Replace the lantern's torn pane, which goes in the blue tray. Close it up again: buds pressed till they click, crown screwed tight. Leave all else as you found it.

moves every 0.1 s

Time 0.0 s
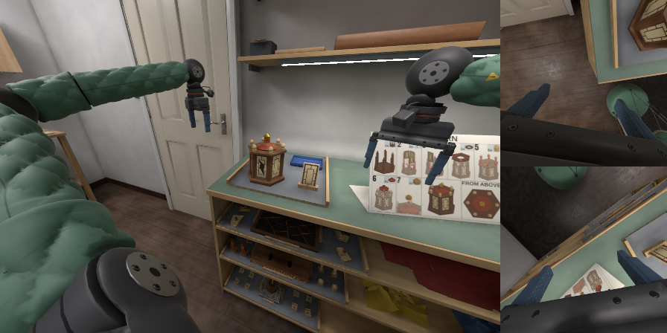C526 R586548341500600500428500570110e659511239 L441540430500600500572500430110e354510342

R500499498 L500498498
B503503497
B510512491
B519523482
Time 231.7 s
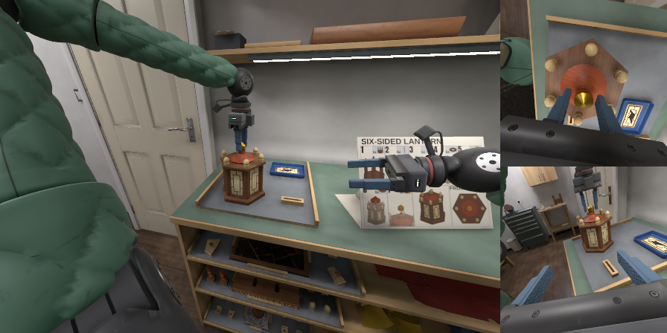C526 R560549346413526542544500590110e674565219 L488550397500600500533500595042e385461331

L500497497500500500460
L500498498500500500462
hold
hold
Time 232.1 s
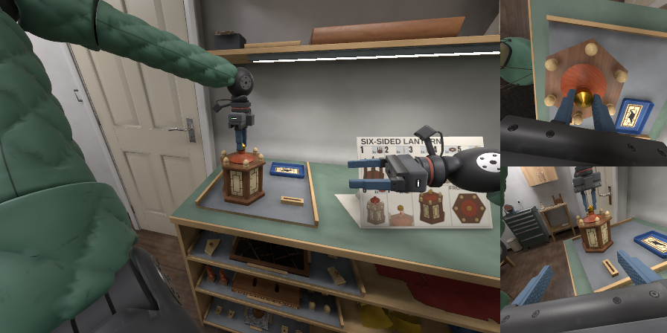C526 R560549346413526542544500590110e674565219 L488550397500600500533500595029e385461331

L500499499500512500500
L500499499500533500500
L500500499500548499500e482537530
L500500499500553499500
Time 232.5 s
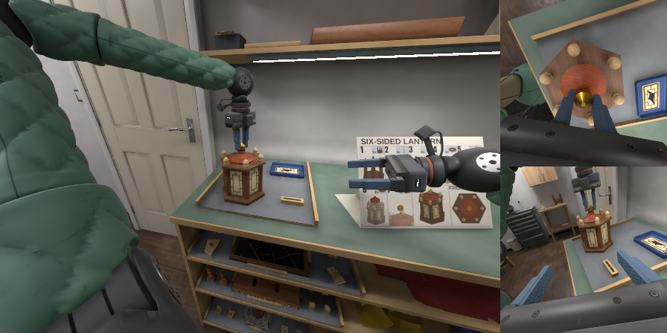C526 R560549346413526542544500590110e674565220 L488550397500600500573500568029e379470337

L500501499500554499500
L501501498500554500500
L501501498500555500500
L501502498500554499500
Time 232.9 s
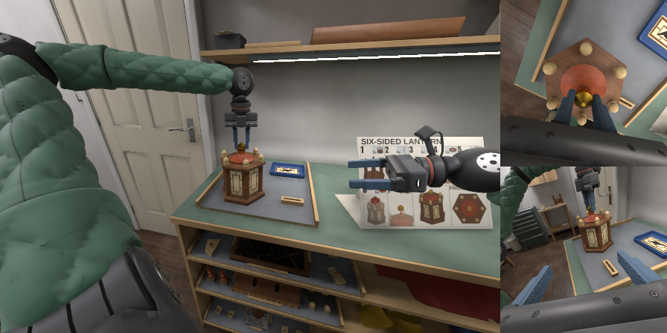C526 R561549346413526542544500590110e674565219 L488550397499600500600501497029e372487347

L501502498499554499500
L501502498499555500500
L501503498499556499500
L501503498500555499500
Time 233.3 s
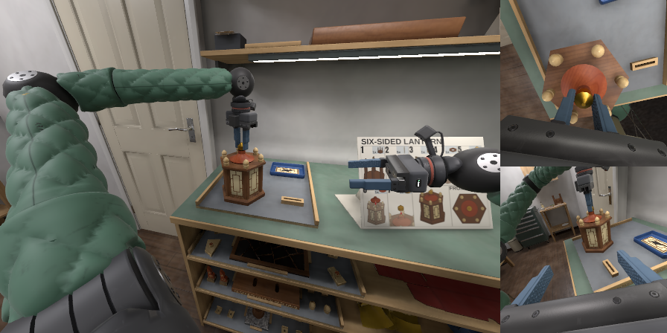C526 R561549345413526542544500590110e675565219 L488550397499600500569501428029e369503356

L501503498500555499500
L501503498499555500500
L501503498499555500500
L501503498499555500500
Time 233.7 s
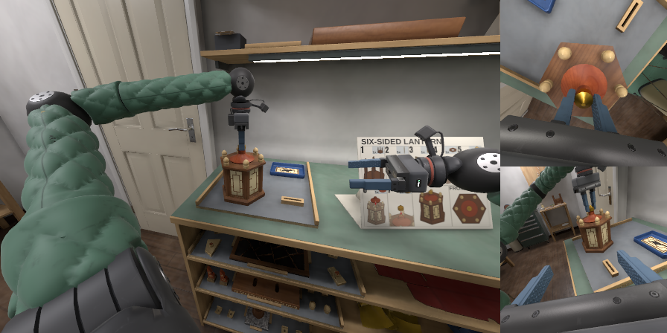C526 R561549345413526542544500590110e675565219 L488550397499600501498501400029e369514362

L501503498499555499500
L501503498499555499500
L501503498499554499500
L501503498500555500500
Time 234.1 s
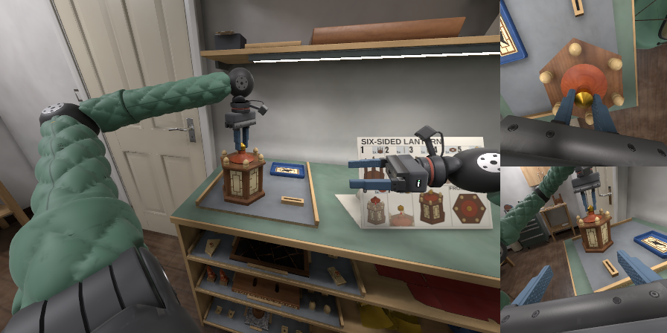C526 R561549345413526542544500590110e675565219 L488550397500600501428500430029e369521365

L501503498500555500500
L501503498500555500500
L501503498500555500500
L501503498500554500500
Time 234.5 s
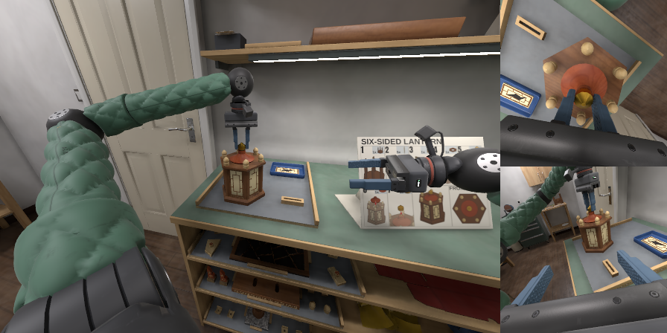C526 R561549345413526542544500590110e675565219 L488550397500600501400500501029e369525367

L501503498500555500500
L501503498500555500500
L501503498500555500500
L501503498500555500500e504506505
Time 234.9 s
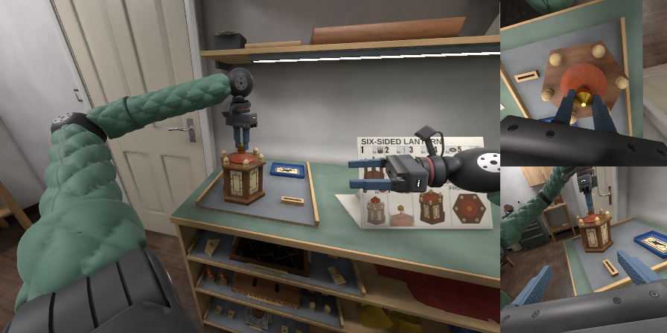C526 R561549345413526542544500590110e675565219 L488550397500600500429500570029e370528368

L501503498500543500500
L500503498500523500500
hold
hold
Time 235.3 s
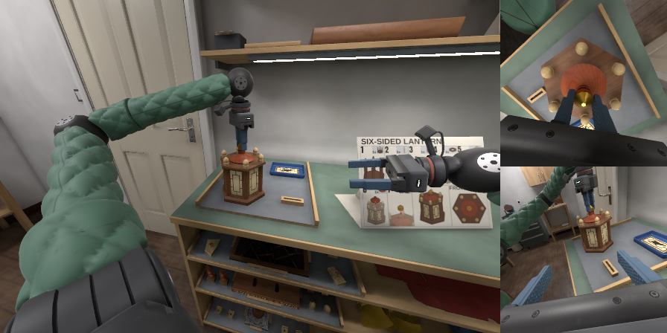C526 R561549345413526542544500590110e674565219 L488550397500600500453500588029e370530369

hold
L500498499
hold
hold
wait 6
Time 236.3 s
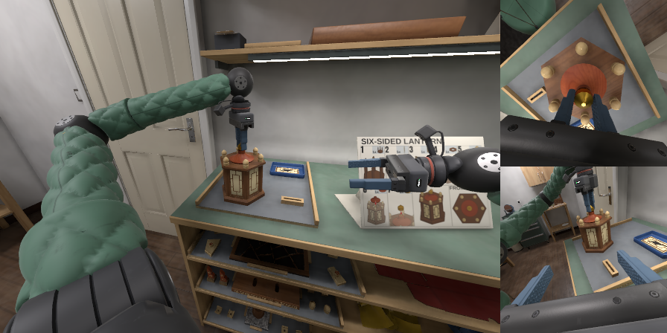C526 R561549345413526542544500590110e674565219 L488550397500600500453500588029e370530369

L500498498500500500513
hold
hold
hold
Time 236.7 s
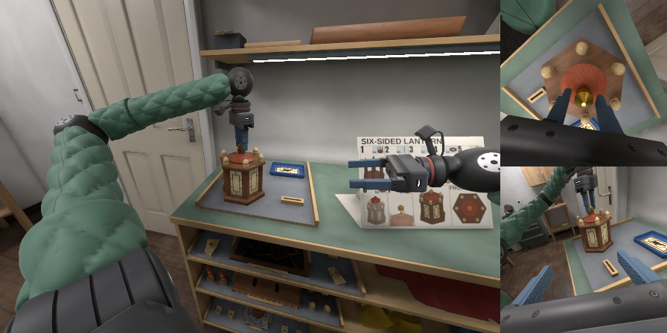C526 R561549345413526542544500590110e674565219 L488550397500600500453500588042e370529369

L499499498500489500500
L500501498500468500500
L500501498500453500500
L500500498500447500500
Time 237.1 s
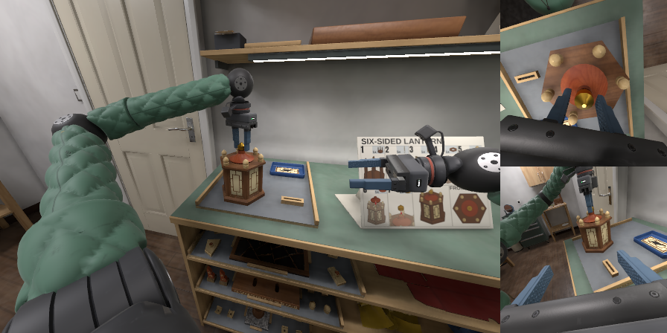C526 R561549345413526542544500590110e674565219 L488551397501600500417500556042e369529368

L500498498500446500500
L500497499500448500500e503487498
L500497499500448500500
L500497498500447500500
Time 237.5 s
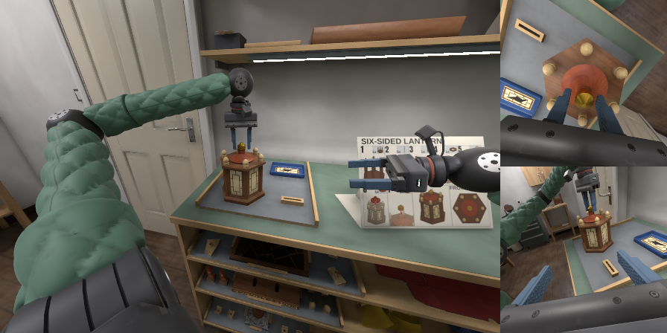C526 R561549345413526542544500590110e674565219 L488551397501600500401501484042e369526367

L499497498500446501500
L499497498500446501500e503484497
L500498498500446500500
L500499499500447500500
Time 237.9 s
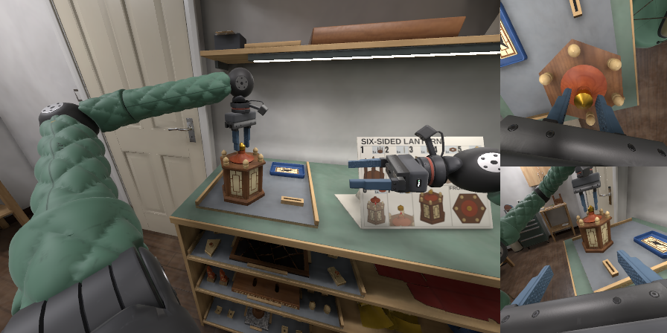C526 R561549345413526542544500590110e674565219 L488551397500600500441500419042e369521365

L500498499500448500500
L499498498500447500500
L500498498500447500500
L500498498500447500500
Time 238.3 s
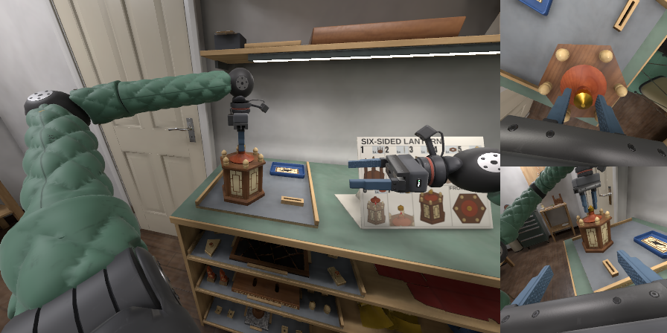C526 R561549345413526542544500590110e674565219 L488550397500600500514500401042e368513361

L500498498500448500500
L499498498500448500500
L499498499500447500500
L500498499500447500500
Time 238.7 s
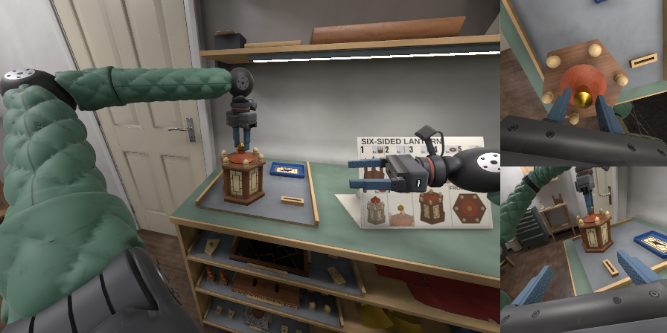C526 R561549345413526542544500590110e674565219 L488550397500600500578500438042e369502355

L500498498500447500500
L500498498500447500500
L500498498501448500500
L500498499501448500500
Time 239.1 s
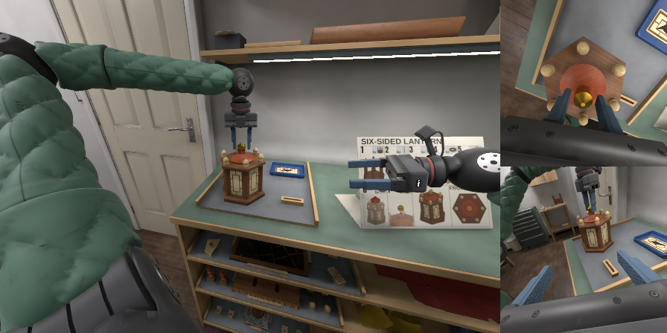C526 R561549345413526542544500590110e674565219 L488551397500600500600500510042e372487347

L500498498500459500500
L499498499500479500500
hold
hold
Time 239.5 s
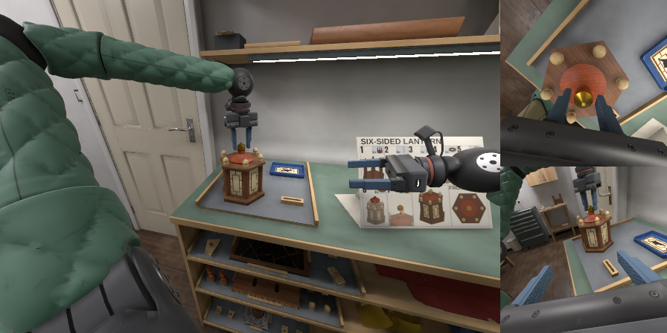C526 R560549346413526542544500590110e674565219 L488550397500600500593500537042e374480343

L500498498500500500460
L500498498500500500460
L500498498500500500460
L500498498500500500469
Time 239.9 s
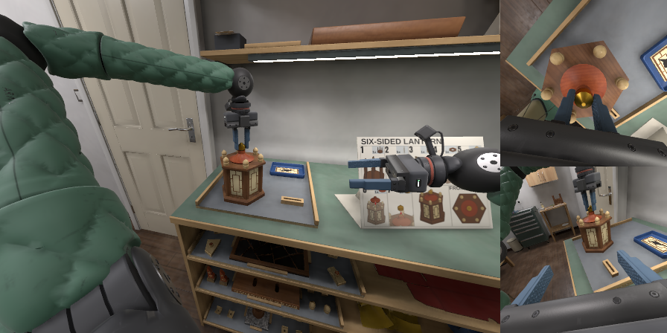C526 R561549345413526542544500590110e674565219 L488550397500600500593500537029e374480342

hold
hold
L500499498500512500500
L500499498500532500500
L500500499500546500500e495532524
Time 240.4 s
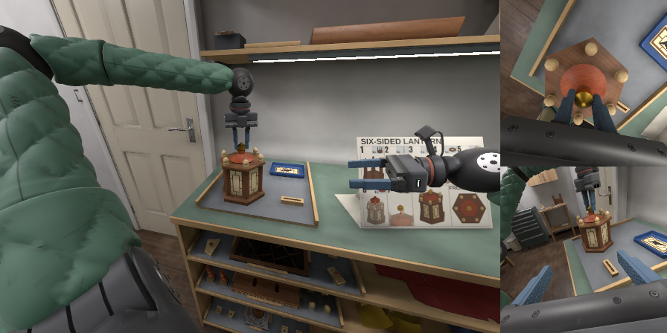C526 R561549345413526542544500590110e674565219 L488550397500600500600500510029e372484345

L500500499500551500500
L501500498500554500500
L501501498500554500500
L501501498500552499500
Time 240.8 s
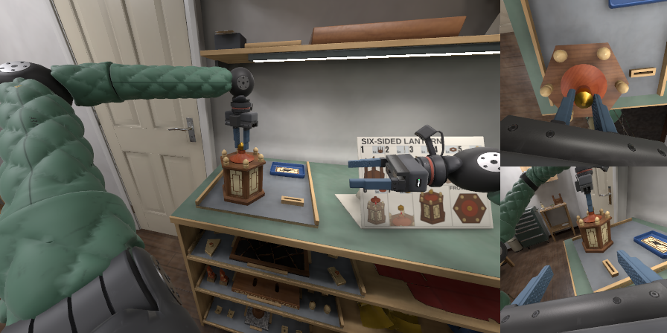C526 R561549345413526542544500590110e674565219 L488550397499600500579501439029e369499354

L501502498500552499500
L501502498500553500500
L501502498499553500500
L501503498499554500500
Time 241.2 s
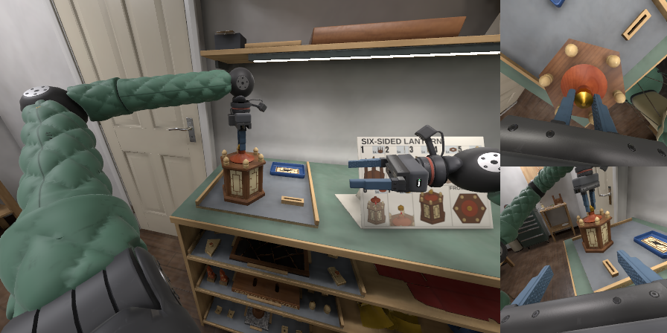C526 R561549345413526542544500590110e675565219 L488550397499600500515501401029e368511360

L501503498499553500500
L501503498499553499500
L501503498499554499500
L501502498499552500500
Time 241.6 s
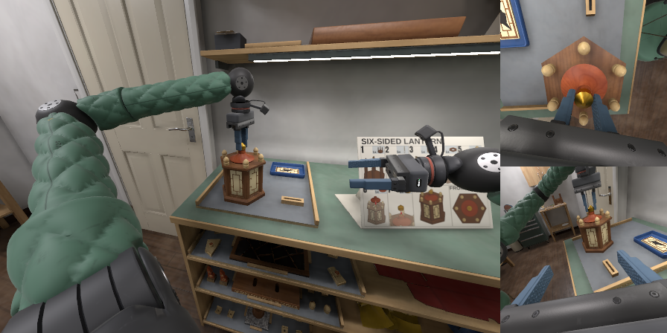C526 R561549345413526542544500590110e675565219 L488550397500600501444500417029e369519364

L501502497500552500500
L501502497500553500500
L500503497499553500500
L500502497499543500500
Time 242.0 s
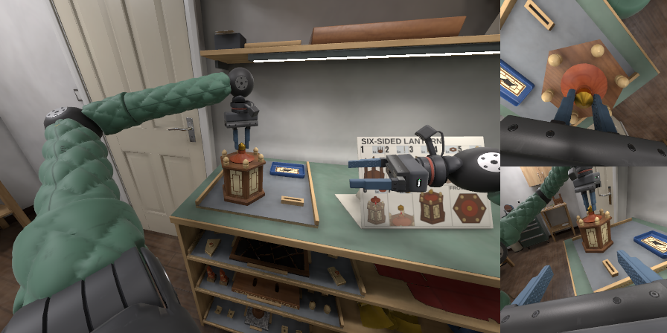C526 R561549345413526542544500590110e674565219 L488550397500600501403500477029e369524366

L500502497499522500500
hold
L500502497500501500500
hold
hold
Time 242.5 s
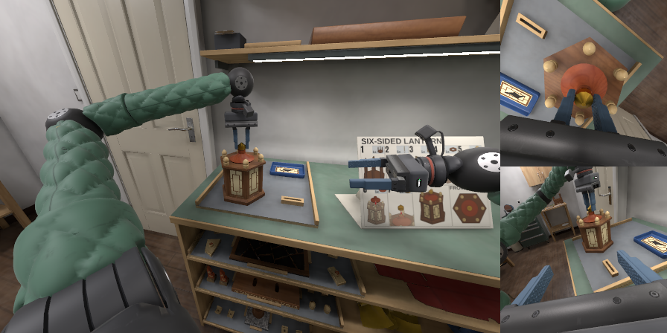C526 R561549345413526542544500590110e674565219 L488550397500600501401500488029e369525367

L500503498499509500500
L500504498499517500500
L500505497500520500500
L500505497500521500500
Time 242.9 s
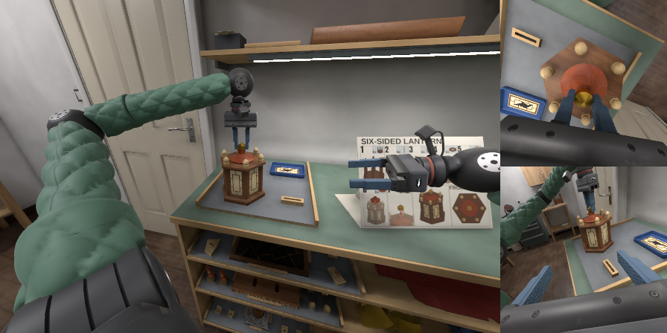C526 R561549345413526542544500590110e674565219 L488550397500600501400500510029e369526367

L500505497499522500500
L500505497499522500500
L500504497499522500500
L500504498499521500500
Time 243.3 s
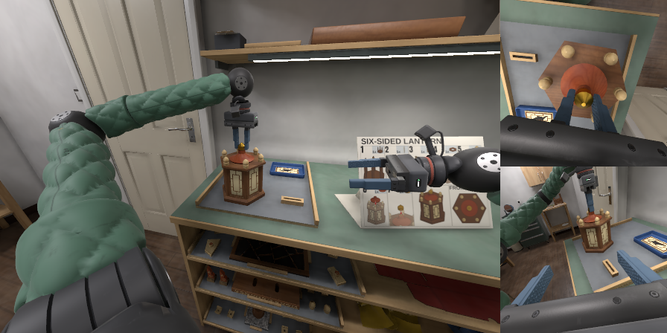C526 R561549345413526542544500590110e674565219 L488550397500600500408500539029e369527368

L500504498500516500500
L500504498500512500500
L500504498500509500500
L500504498499508500500
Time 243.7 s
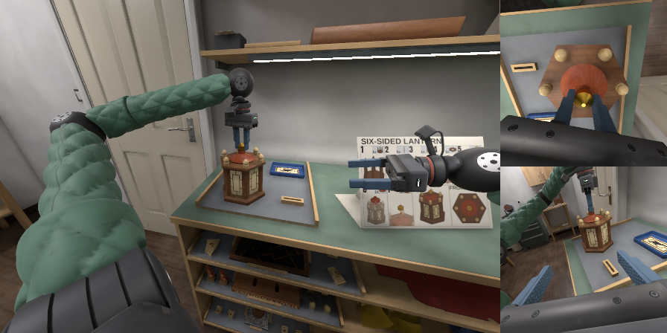C526 R561549346413526542544500590110e674565219 L488551397500600500415500552029e369527368

L500504498500508500500
L500504498500508500500
L500503498500508500500
L500503498499508500500
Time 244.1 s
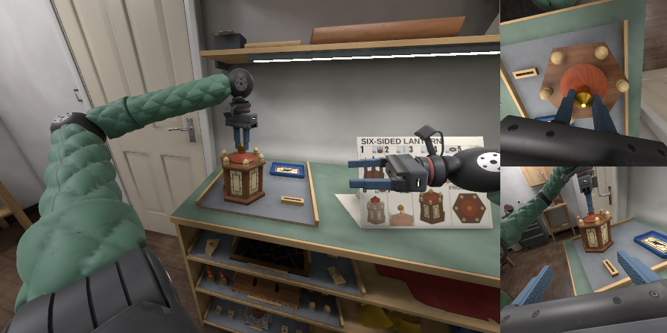C526 R561549346413526542544500590110e674565219 L488551397500600500420500560029e369528368

L500503498500508500500
L500503498500508500500
L500503498500509500500
L500498498500498500500
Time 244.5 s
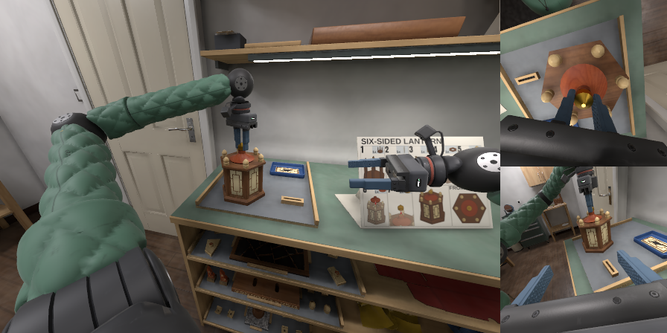C526 R561549346413526542544500590110e674565219 L488551397500600500426500567029e369528368

hold
hold
hold
hold
L499498498500500500513
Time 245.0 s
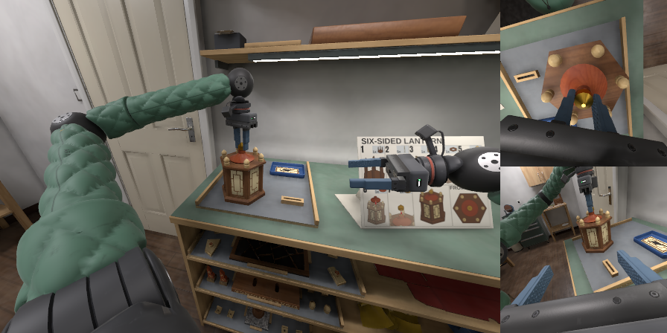C526 R561549345413526542544500590110e674565219 L488551397500600500423500564029e369528368

hold
hold
L500499499
L500499499
